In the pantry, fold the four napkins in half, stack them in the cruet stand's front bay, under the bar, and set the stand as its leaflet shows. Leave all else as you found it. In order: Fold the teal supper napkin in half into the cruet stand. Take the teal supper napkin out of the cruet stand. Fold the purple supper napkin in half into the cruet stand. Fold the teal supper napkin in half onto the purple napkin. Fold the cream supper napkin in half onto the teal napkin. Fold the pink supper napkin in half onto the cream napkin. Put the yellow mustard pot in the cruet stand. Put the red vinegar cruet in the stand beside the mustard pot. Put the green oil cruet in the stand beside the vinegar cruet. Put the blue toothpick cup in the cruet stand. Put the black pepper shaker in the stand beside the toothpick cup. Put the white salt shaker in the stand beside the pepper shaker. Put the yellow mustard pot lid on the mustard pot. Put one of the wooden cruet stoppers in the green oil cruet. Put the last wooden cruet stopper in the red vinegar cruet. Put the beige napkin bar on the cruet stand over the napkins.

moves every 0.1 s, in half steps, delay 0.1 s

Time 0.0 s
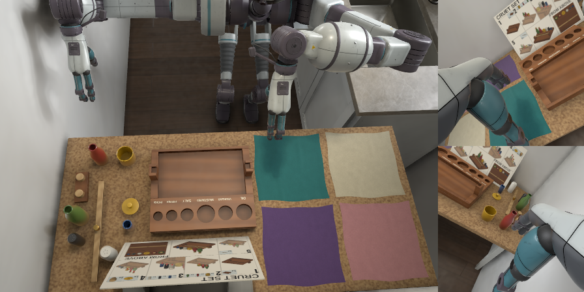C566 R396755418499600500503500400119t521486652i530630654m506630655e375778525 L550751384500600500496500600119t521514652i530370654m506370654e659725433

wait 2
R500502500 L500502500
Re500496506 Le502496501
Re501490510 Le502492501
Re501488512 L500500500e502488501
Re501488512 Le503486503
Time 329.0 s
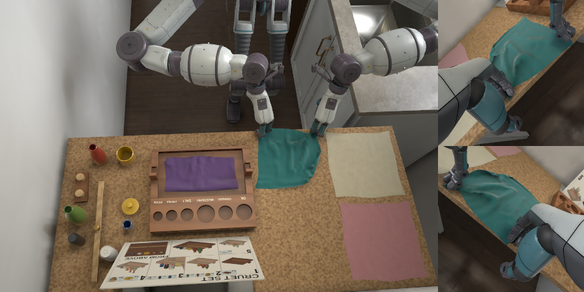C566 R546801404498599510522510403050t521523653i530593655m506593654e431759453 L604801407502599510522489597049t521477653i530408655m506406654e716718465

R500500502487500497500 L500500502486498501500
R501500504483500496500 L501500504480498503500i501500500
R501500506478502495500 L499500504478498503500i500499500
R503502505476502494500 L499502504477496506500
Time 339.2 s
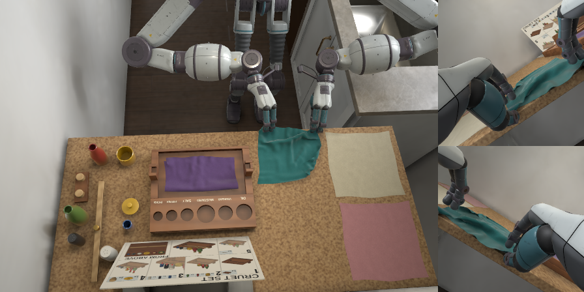C566 R554801400512580441514440421007t522544653i530573654m506570654e429780469 L601800402494580441509560580024t521464653i530420655m506420654e718744472

Rt499504500i500495500m500495500
R500502502t499504500i500495500m500495500
Rt500504500i500495500m500495500
Rt500505500i500495500m500496500
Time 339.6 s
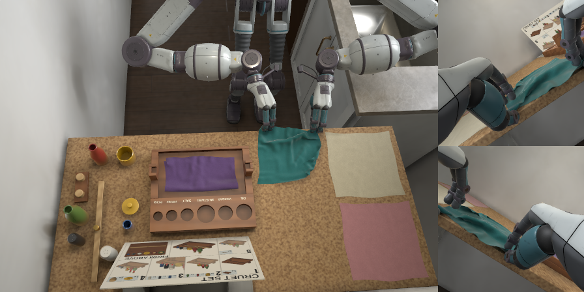C566 R553802401512580441515440421000t521549653i530567655m506564655e429780469 L601800402494580441509560580024t521464653i530420655m506420654e718744472

Rt500505500i500494500
Rt500506499
Rt501509497i500494497m501496498
Rt501514495i499491496m501494497
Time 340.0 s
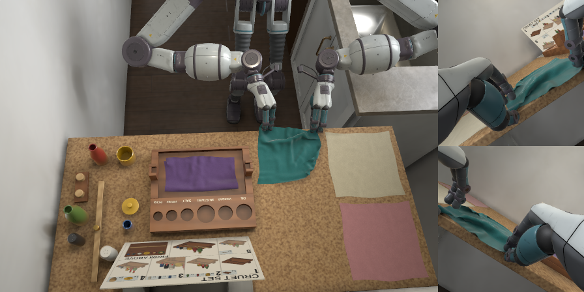C566 R554802401512580441515440421000t521548655i530564655m505563656e429780469 L601800402494580441509560580024t521464653i530420655m506420654e718744472

Rt502517494i499490496
hold
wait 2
L502504500t500504501i500497500m500496501
L502508500498500500500t500505501i500495500m500495501
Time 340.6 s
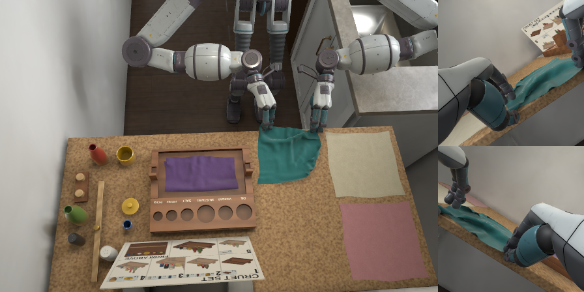C566 R554802401512580441515440421000t521548654i530562654m506562655e429780469 L601800402494580441509560580024t521464653i530420655m506420654e718744472

L504514501m500495500
L504518501t500502500
L503518497
L500518492
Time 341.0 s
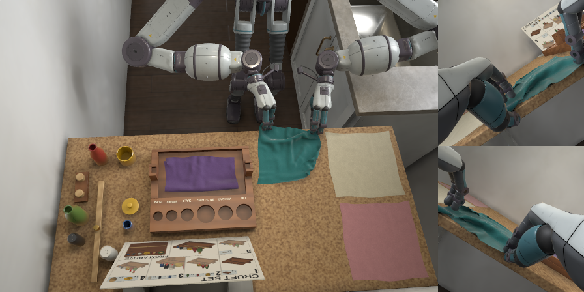C566 R554802401512580441515440421000t521548654i530562654m506562655e429780469 L602803402494580440508560579034t521469654i530415655m505415654e718746473

L500512492
L500506494e499496496
hold
hold
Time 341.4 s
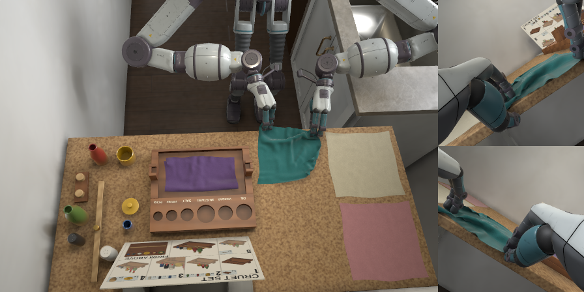C566 R554802401512580441515440421000t521548654i530562654m506562655e429780469 L602806400494580440508560579034t521469653i530415655m505414654e718746472

L500502500
hold
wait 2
L500502500
L500506500
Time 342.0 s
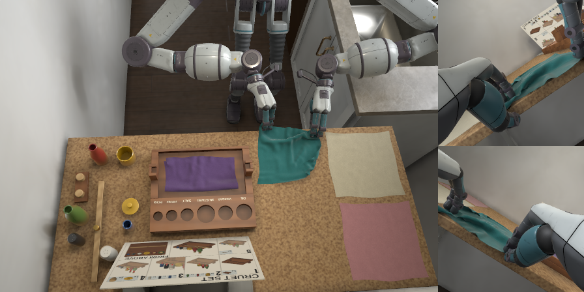C566 R554802401512580441515440421000t521548654i530562654m506562655e429780469 L602806400494580440508560579034t521469653i530415655m505414654e718746472

L500508500
L500506500
hold
hold
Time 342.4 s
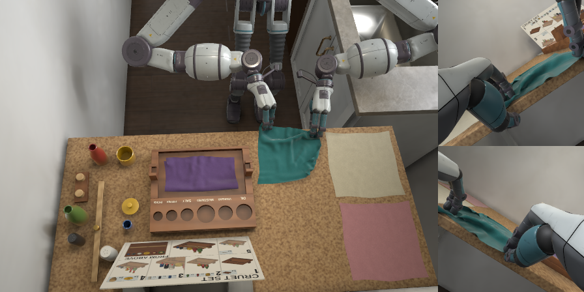C566 R554802401512580441515440421000t521548654i530562654m506562655e429780469 L602806401494579440508561579034t521469653i530415654m506414654e717746472

Li500501499m501502500
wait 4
L499504504
L498504509
L499504511m500503500
L499504513i500500501
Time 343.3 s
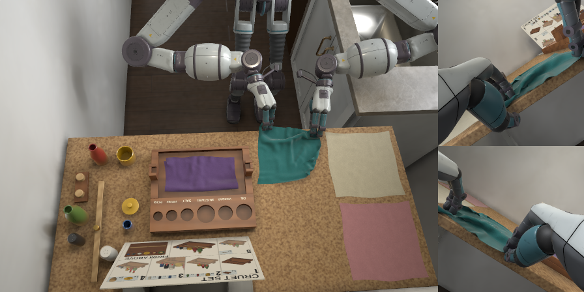C566 R554802401512580441515440421000t521548654i530562654m506562655e429780469 L602807401494579440508561579035t521469653i530415654m506412655e718747473

L500504515m500505499
L500504515m500506499
L500504515m500507498
L499504513i500503499
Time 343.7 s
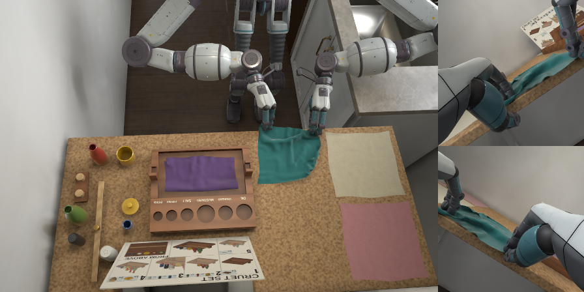C566 R554802401512580441515440421000t521548654i530562654m506562655e429780469 L602807404494579440508561579036t521469653i530413655m506412656e718748474

L500504508m500508497
hold
Lm500507498
Li501502500m500507498
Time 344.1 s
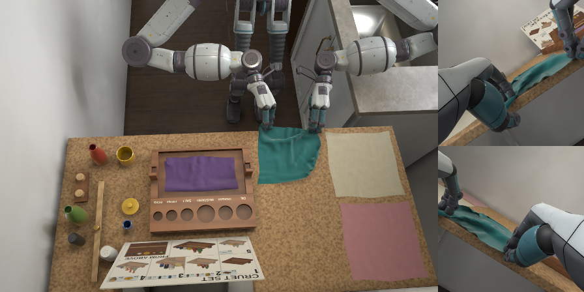C566 R554802401512580441515440421000t521548654i530562654m506562655e429780469 L602806405494579439508561579034t521469653i530415654m506414655e718748474

hold
hold
Li500502499
Lm501507498
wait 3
Li499501500
hold
hold
L500500500500500500500t500499500i500500501
Lt500496500i500503500m500502499
L500500500502500501500t500494500i500505500m500499500
L503500497i500506500
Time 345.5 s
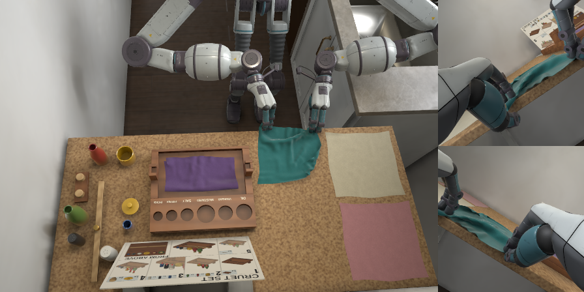C566 R554802401512580441515440421000t521548654i530562654m506562655e429780469 L602806405494579439509561579030t521467653i530416655m506417654e718748474

L508500490t500495500
L509502487t500496500i500507500
L509502487t500497499i500504499m500502500
L507500488t501493498i500506498m500504499
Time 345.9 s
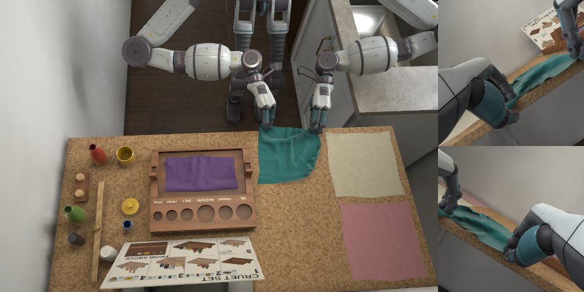C566 R553802401512580441515440421000t521548654i530562654m506562655e429780469 L602805404493579440508561579022t521461653i530421655m506415654e719747475

L504500491t501489497i500508497m500506499
L501498498
L502496500t500496499i500504499m500501500
Lt500499500i500502500
